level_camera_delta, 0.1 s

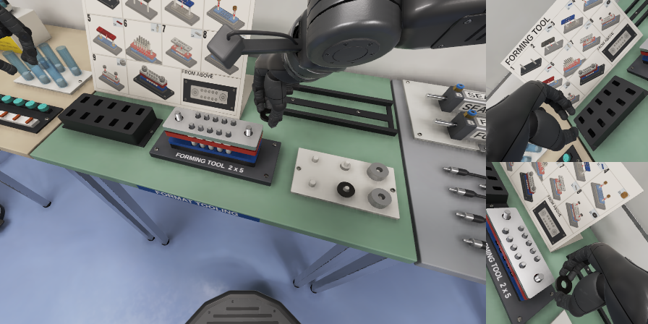R 46 271 300, 0 100 -1, -26 1 96, 24, tips 15 26 124, 23 65 125, 6 66 125, -10 43 56, -22 42 51. L -393 216 370, 4 100 7, -53 8 -85, 18, tips 15 -30 125, 24 -63 126, 6 -63 125, -10 -40 66, -21 -39 60. Camera 397, 0 81 58, 100 0 0

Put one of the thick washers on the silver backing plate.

R441500512500508501486t501512497i499493498m500494498r500500500l500500500 L500500500t500501499i500500500m500499500l500500500
